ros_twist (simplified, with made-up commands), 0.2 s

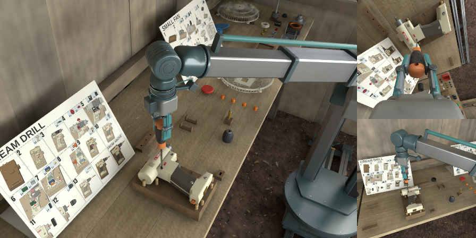R 749 -601 259, -1 0 -100, 46 89 0, 31. Base. Camera 1345 -275 920, -67 -31 -67, -46 89 5

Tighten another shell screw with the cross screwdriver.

twist: {linear: {x: 0.000, y: 0.001, z: 0.004}, angular: {x: -0.02, y: -0.01, z: 0.39}}
gripper: {position: 0.022}
cmd_vel: {linear: {x: 0.000, y: 0.000}, angular: {z: 0.00}}
